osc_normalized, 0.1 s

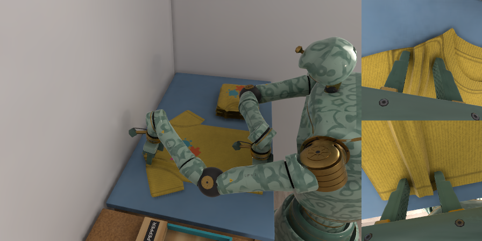R 281 132 815, -8 -2 -100, 20 -98 0, 36. L 698 219 816, 22 4 -98, 20 -98 1, 34. Base. Camera 234 827 1614, 36 -69 -63, -90 -44 -3

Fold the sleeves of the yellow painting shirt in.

[0.000, 0.000, 0.000, 0.000, 0.000, 0.000, 0.34, 0.000, 0.000, 0.000, 0.000, 0.000, 0.000, 0.33, 0.000, 0.000, 0.000]
